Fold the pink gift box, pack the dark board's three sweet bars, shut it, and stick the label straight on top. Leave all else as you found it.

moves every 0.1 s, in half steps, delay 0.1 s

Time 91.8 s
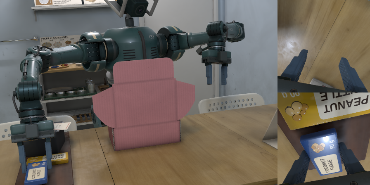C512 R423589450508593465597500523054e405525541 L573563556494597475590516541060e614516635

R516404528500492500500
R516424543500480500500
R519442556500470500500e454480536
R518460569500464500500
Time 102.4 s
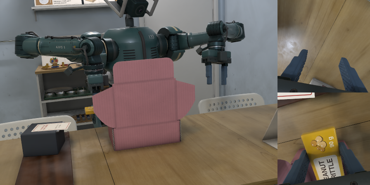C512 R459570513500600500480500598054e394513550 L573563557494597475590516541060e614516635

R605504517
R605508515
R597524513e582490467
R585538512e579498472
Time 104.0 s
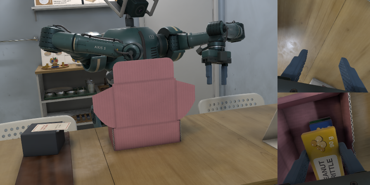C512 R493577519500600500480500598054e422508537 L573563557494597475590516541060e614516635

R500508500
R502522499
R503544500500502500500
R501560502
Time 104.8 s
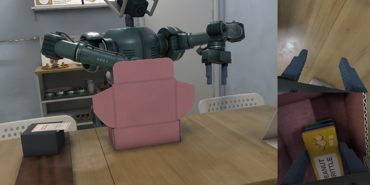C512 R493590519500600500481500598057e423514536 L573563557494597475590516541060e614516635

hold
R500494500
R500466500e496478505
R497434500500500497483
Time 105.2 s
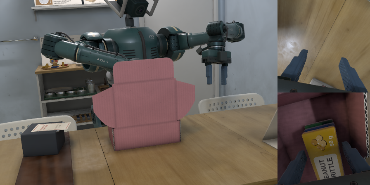C512 R493589519500600500481500598067e423514536 L573563556494597475590516541060e614516635

R493412500502500489500
R482410499505500479500
R458424494505500474500
R432444493505500474500
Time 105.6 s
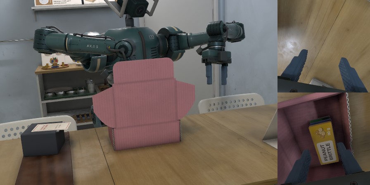C512 R490571518511599502481500598050e416509539 L573563557494597475590516541060e614516635

R418466493505498474500e397524553
R411480491505500474500e401532561
R409486485507500475500
R412488478507500475500
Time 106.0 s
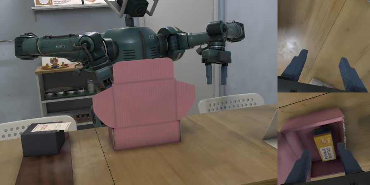C512 R474564516528596505480500598050e394514550 L573563557494597475590516541060e614516635

R418486463504500475500
R427484447504500475500
R448484429507500475500
R473484416505500474500
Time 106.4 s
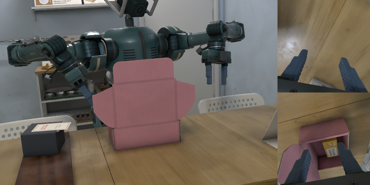C512 R455561507548587510480500598050e382521560 L573563557494597475590516541060e614516635

R508490410505500474500
R531496418504500475500e557484449
R529500449501500484500e540490466
hold
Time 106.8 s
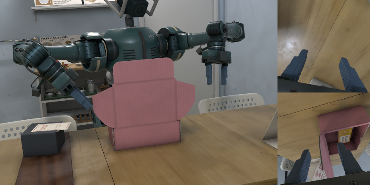C512 R457559489564576513480500598050e391519551 L573563556494597475590516541060e614516635

hold
hold
hold
hold
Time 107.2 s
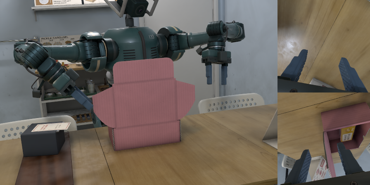C512 R457559488564575513480501598050e392519550 L573563557494597475590516541060e614516635

R504500499
R509500498 B500500497
R515500497500498500500 B500500494
R519500496502496499500 B500500491
R526500495502494499500 B500500489
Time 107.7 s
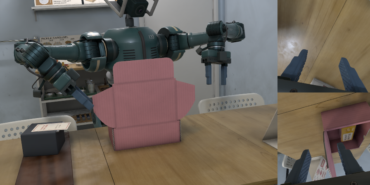C512 R458559488564576512480501598050e393519550 L572563556494597475590516540060e614516634

R534500495500494500500 B500499486
R538500494500494500500 B500499484
R541500492500494500500 B499500481
R545500494500492500500 B499500480
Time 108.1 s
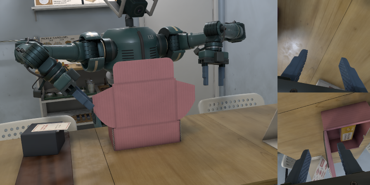C512 R458559488565575513480500598050e393518550 L569563553493597475591516537060e613516628

R550500493500490500500 B500499479
R551502492500490500500 B500499478
R553502491500492500500e541492475 B500500477
R552498494500492500500 B500500477
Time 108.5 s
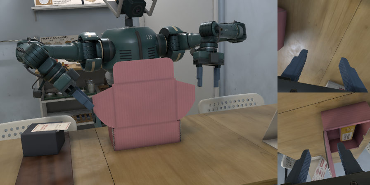C512 R458559488564575514479500598050e395518550 L562563547492597476594516531060e611516621

R550498493500492500500 B500499478
R548502492500492500500 B499499479
R546500491500492500500 B499500480
R545500494498492501500 B500500481
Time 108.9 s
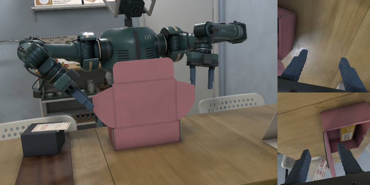C512 R458559488564575513480500598050e397517551 L555563542490597477596516524060e608516612

R541500495500494500500 B500499483
R532500494500494500500 B500499485
R526500495500494500500 B500500487
R522500496 B500500490
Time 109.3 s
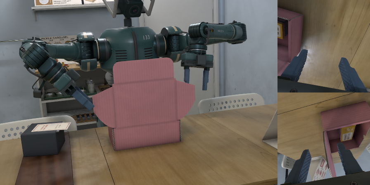C512 R458559488564575513480500598050e399517552 L549563539489597477597516519060e606516606

R515500497500498500500 B500500494
R507500500 B500500497
hold
hold
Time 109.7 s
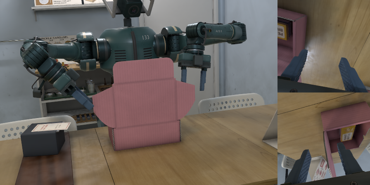C512 R458559488564576513480500598050e400518552 L546563538488597477597516517060e605516603

hold
R500500500 L502496489499516498490
L505492479498532497500
L505490476499536496500
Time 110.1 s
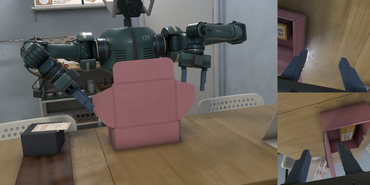C512 R458559488564576513480500598050e400518552 L547562537488597477598515512059e605516603

L505490476499536496500
L502490476498538497500
L502492476498538497500
L504492475496536495500
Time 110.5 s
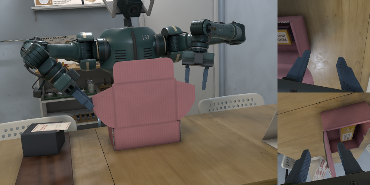C512 R458559488564576513480500598050e400518552 L548560532484597481598513485050e603517600

L504490475496536495500
L504490475498538497500
L504492475498538497500e483492483
L502492476496536495500
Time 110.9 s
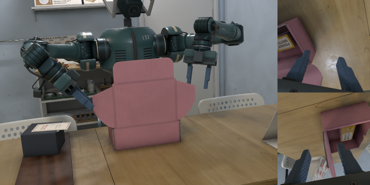C512 R458559488564576513480500598050e400518552 L548558526482597484590510458050e600517596

L502492476496536495500
L501494474499538496500
L500496473499538496500
L498496474496536495500
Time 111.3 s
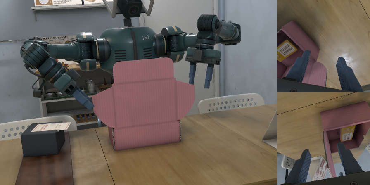C512 R458559488564576513480500598050e400518552 L549557521481597488575506434050e595516592

L498496474496536495500
L497498475498536497500
L495500474498536497500
L495500474496536495500
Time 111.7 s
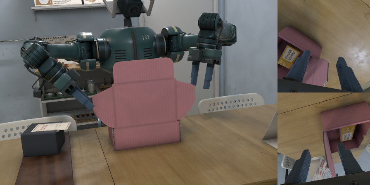C512 R458559488564576513480500598050e400518552 L549556516481598491557504418050e589516587

L495500474496538495500
L494500475496538495500
L495500476498534497500
L497500485498520497500
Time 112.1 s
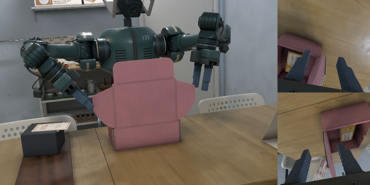C512 R458559488564576513480500598050e400518552 L548556510482598495532501405050e581516582

L499500496499508498500
hold
hold
R515506504500500500484 L481504494500498500484e488492497
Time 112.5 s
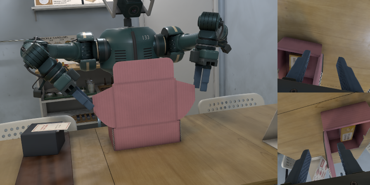C512 R458559488564576513480500598050e400518552 L547556508483598497519500402050e578516580

R529510506 L465510489
R536514508 L457512489502500499500
R532512506 L461512491
R521506505 L474506495
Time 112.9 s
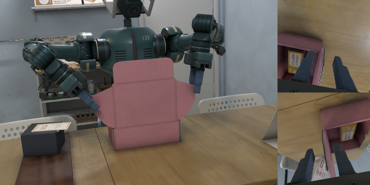C512 R463561489564576513480500598034e401519552 L541558506483598497520500402034e573515578

L490502497
hold
R500500500502500499466 L500500500500500500466
hold
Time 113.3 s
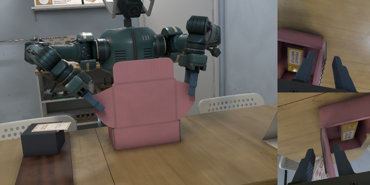C512 R466562490564576513480500598034e401519552 L538559505483599497520500402034e571516577

hold
hold
hold
hold
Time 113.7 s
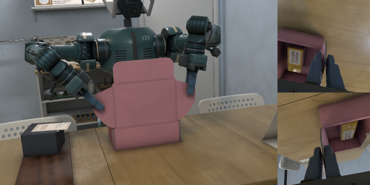C512 R466562490565575514480499598003e402519552 L538559505483599497520500402006e571516577

hold
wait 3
R498500501498502501500 L500500500500498500500
R498500504498514501500 L498500507498486501500
R498500511498528501500 L498500514497470500500
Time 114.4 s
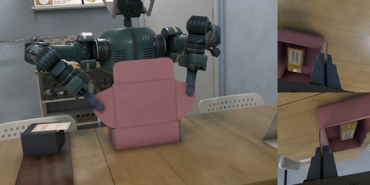C512 R466562490565575513481499598002e401519552 L538559505483599497520501402002e571516577

R497500517497536500500e439482535 L495502516496464501500
R497500517497536500500 L495502516497464500500
R499502516497536500500 L493502515498464501500
R502502516497536500500 L493502515498464501500
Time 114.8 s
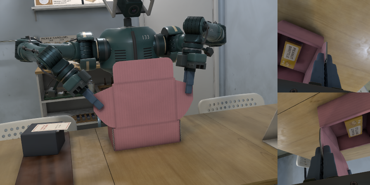C512 R465562493566575495505502600002e389516559 L537559508485598490543498410002e578515580

R502502516498536501500 L493502515497464502500
R502502516500536500500 L492502513498464501500
R503504515500536500500 L491502512498464501500
R505504516500536500500e489470518 L491502512497462502500
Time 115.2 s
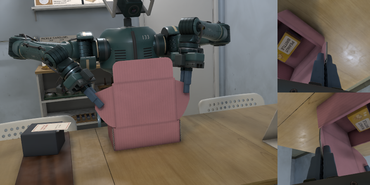C512 R466562496563574476532504595002e381514565 L535559511488598484565496425002e582515582

R506504515499536498500e495464516 L489504513497462502500
R506504515500536500500e500474510 L488504511497462502500e506488505
R508504514502534499500e501492502 L489504508498464504500
R509504513502534499500e503498498 L489504508498464504500
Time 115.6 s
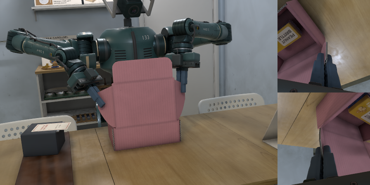C512 R467562500556572457556505582002e379508569 L533559514492597478584495446002e584514584

R511506512500534497500e507504492 L489504508497464502500
R511506512500536497500e511506487 L486504508497464502500
R513506511500536497500e519500481 L485504506498464504500
R514506509500536497500e523496478 L486504505498464504500
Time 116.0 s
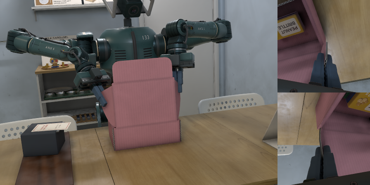C512 R469562502544569443576505564002e380508568 L530559516497597474595495470002e583512584

R514506509500534497500e531496475 L485504503498464504500
R514506509502534496500 L485504503498464504500
R516506508502534496500 L485504503498464504500
R518506507501536494500 L484504502496464505500
